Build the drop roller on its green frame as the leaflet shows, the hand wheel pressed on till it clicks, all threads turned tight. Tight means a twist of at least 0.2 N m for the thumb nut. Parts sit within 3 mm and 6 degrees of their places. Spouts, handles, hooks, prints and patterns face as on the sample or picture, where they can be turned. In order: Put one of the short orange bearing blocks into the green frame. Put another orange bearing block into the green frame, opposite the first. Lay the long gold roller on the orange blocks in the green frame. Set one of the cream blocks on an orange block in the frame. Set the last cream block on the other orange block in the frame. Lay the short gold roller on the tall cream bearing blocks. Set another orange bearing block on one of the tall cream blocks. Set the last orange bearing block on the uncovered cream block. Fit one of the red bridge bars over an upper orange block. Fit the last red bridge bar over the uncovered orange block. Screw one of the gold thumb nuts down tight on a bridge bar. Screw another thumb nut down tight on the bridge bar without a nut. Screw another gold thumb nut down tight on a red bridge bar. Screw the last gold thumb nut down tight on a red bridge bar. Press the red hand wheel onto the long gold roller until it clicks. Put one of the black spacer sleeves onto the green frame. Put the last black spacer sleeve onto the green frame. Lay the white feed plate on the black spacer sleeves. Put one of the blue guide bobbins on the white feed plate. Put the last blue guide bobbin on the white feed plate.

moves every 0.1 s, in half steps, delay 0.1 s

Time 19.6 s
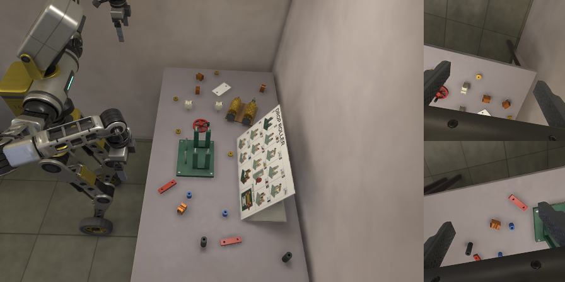C554 R436718375500600500499500600110e371665345 L411698532500600500499500600110e353659572

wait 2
R499500496502504499500
R500500490502508499500
R502500483504512499500
R502500478507518497500e484506493
R500502472509522495500e477506490
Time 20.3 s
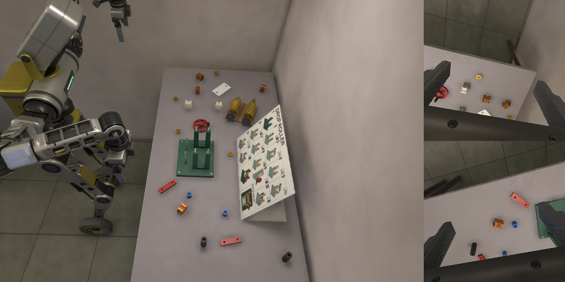C554 R437718373501600503506497600110e370666344 L411698533500600500499500600110e353659572

R498502466510526497500e474510487
R500504462513532497500e475516484
R501508456516536495500e471522483
R501512453517538496500e469526481
R500516452520540497500e471530480
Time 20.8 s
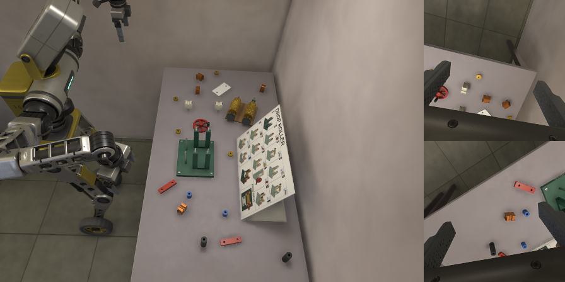C554 R436720363508599514533484593110e363670341 L411698533500600500499500600110e353659572

R500520452523544497500e471534480
R500526452524546498500e471538480
R501532453526546500500e475542482
R502538458528546500500
R506544462531544503500
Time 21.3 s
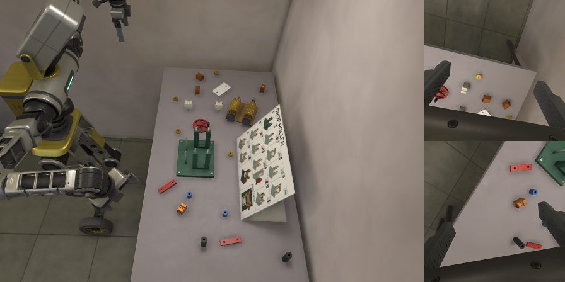C554 R436726350519593531567465566110e355680335 L411698533500600500499500600110e353659572

R509550470532544505500e487552484
R512556477532544508500e493558485
R519560485533540509500e503558488
R523562494533538512500e508556491
R528564503531536513500e519554492
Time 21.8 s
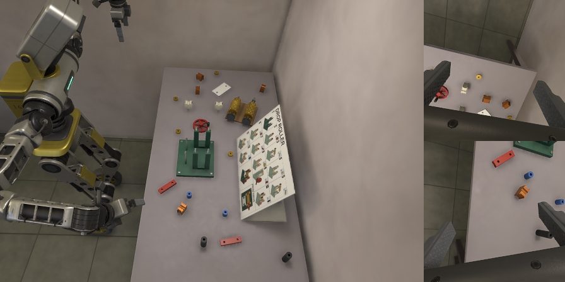C554 R440741343529582549587456522110e353695331 L411698532500600500499500600110e353659572

R530562512530532515500e523550494
R535560518527530517500
R539558523524528517500
R541554529522524518500e538538503
R541548531519522518500e542534505
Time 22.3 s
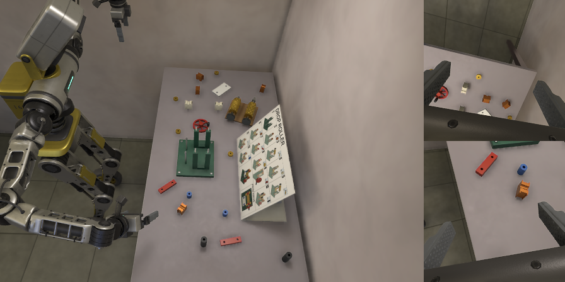C554 R449757348533573560594469485110e360708330 L411698533500600500499500600110e353659572

R543542532515520519500e545526508
R543536532512518518500e547514508
R542528530508516517500e550496508
R541524526503516516500e547494511
R538520521501516514500e544492511
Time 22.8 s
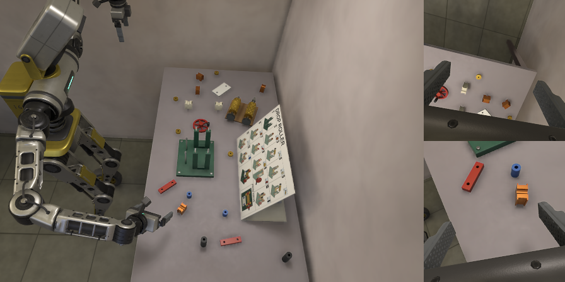C554 R461767356532570563593488466110e372713332 L411698533500600500499500600110e353659572

R535518518500514516500e544492513
R536510512497514512500e538490513
R532506508495512509500e530486512
R528500503496512508500e529482510
R527498502495512507500e526482510
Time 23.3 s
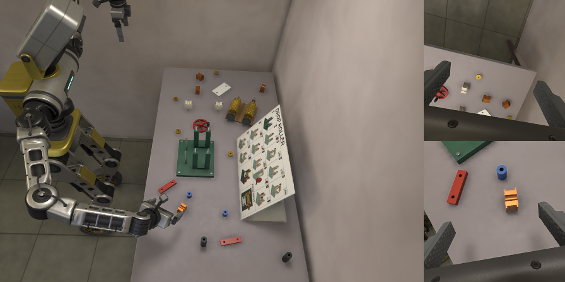C554 R470770360531575558589498454110e383711336 L411698533500600500499500600110e353659572

R524496498494510505500e522486508
R520496497495508504500e516488507
R517496496495508504500e516486507 Le499498498
R513496497495506504500e513488507
R509494498497504503500e509490505
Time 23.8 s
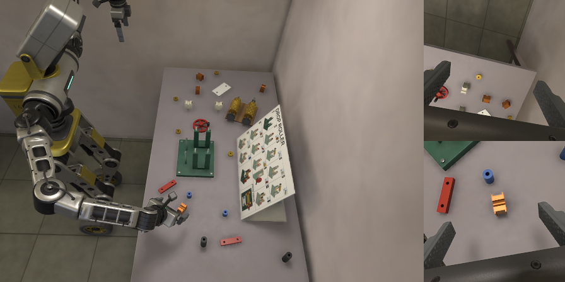C554 R476769359532579552585500447110e389707339 L411698532500600500499500600110e353659572

R505496496
hold
hold
hold
R499512498499500498480
R497524497499500498460
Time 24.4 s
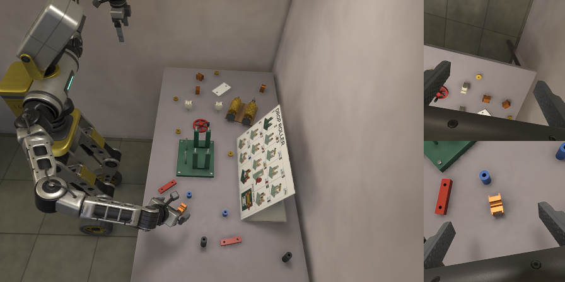C554 R477768359532580551584500446110e390705339 L411698533500600500499500600110e353659572

R497536497
R501542502500502500473
R503536503
R503522503500500500500
R501510502
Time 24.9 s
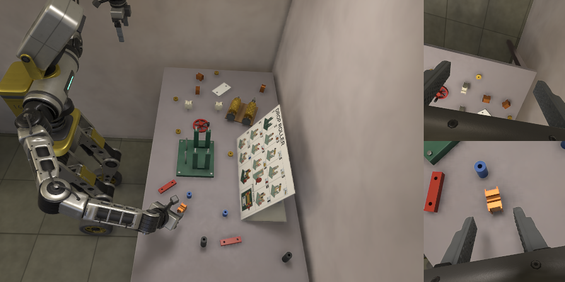C554 R477777359533580550584500445049e391709340 L411698532500600500499500600110e353659572

hold
hold
R504506505
R508512509
R511522517500498500500
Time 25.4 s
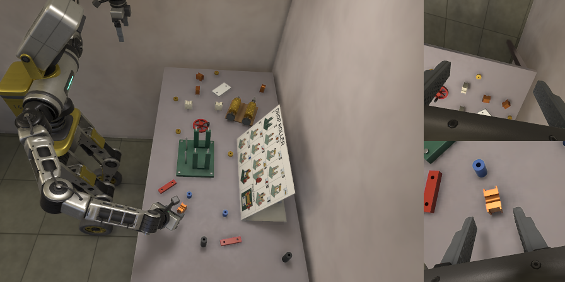C554 R478779359533580550584500445049e392710340 L411698532500600500499500600110e353659572

R513530520
R513532520500498500500
R511526517e512520511
R507518512e505518506
R503512507
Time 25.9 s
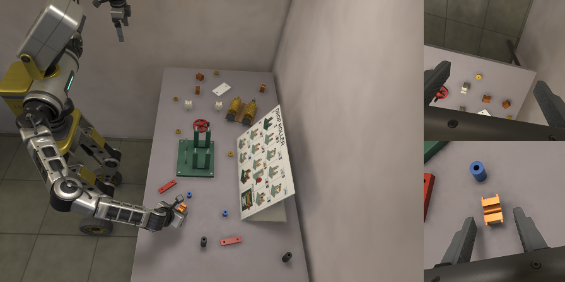C554 R481786364532580551585500447049e397714344 L411698533500600500499500600110e353659572

R503506503
hold
hold
R500500500500500500460
R500500500500500500460
R500500500500500500460
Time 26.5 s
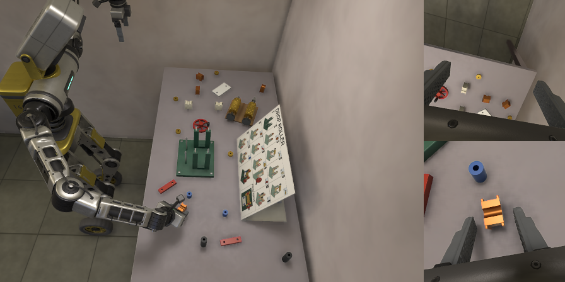C554 R481788365532580551585500447043e397715344 L411698532500600500499500600110e353659572

R500500500500500500490
R500500500500500500490
R500500500500500500490
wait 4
R500488500
R500474500499498498500
R500458500491486489500
R500452503485470478500
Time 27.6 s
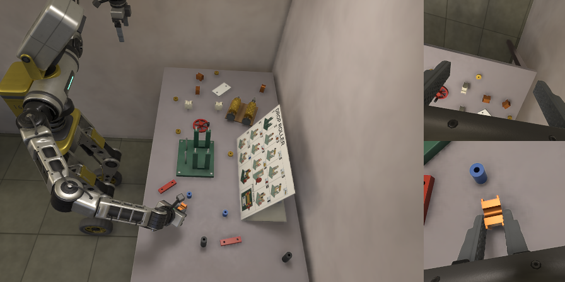C554 R481785365532580550585499447023e397714344 L411698532500600500499500600110e353659572

R503448503479458471500
R502450506474454467500
R503454507472450466500
R505458509472450466500
R504462512471450467500
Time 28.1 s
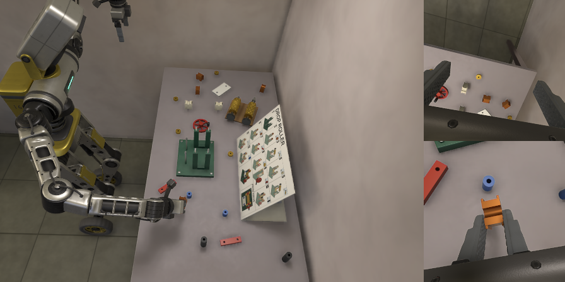C554 R482773366535581546593468485023e392709341 L411698532500600500499500600110e353659572

R504464512471450467500e492486496
R506466513471448467500e496486498
R504470515471448470500e497484500
R504472515469450471500e496490498
R505470516468450469500
